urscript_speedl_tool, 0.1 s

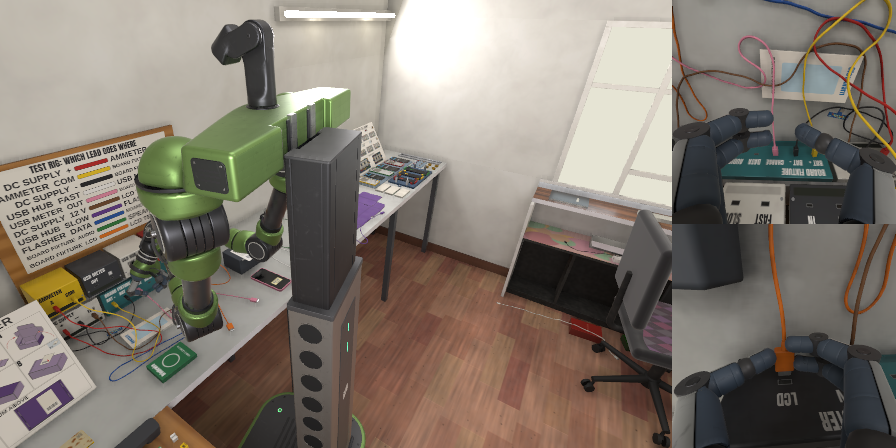R -542 919 1265, -10 99 -3, -45 -7 -89, 12, tips 0 -16 127, 12 10 129, -12 16 130. L -612 830 942, -10 99 11, -64 2 -77, 21, tips 0 20 129, 12 -19 131, -12 -18 131. Base. Camera 1757, 1 50 86, 100 -2 0

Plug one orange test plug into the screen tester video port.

speedl(in_tool([-0.008, 0.001, 0.001, -0.06, -0.01, 0.05]), a=5) # right
rq_move(255) # right
set_thumb([0.000, 0.000, 0.000]) # right
set_index([0.000, 0.000, 0.000]) # right
set_middle([0.000, 0.000, 0.000]) # right
speedl(in_tool([0.000, 0.000, 0.000, 0.00, 0.00, 0.00]), a=5) # left
rq_move(212) # left
set_thumb([0.000, 0.000, 0.000]) # left
set_index([0.000, 0.000, 0.000]) # left
set_middle([0.000, 0.000, 0.000]) # left
set_base([0.000, 0.000, 0.00])
